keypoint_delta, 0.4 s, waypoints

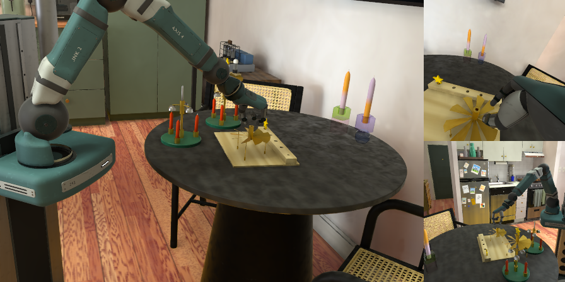R 151 415 1265, 6 91 42, 100 -5 -5, 12, tips 16 28 125, 15 65 126, 6 43 74. Base. Camera 1296, 2 36 93, 100 -5 0

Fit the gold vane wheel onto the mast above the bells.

R503531530491500499500499501t500500500i500500500m500500500 B500500500
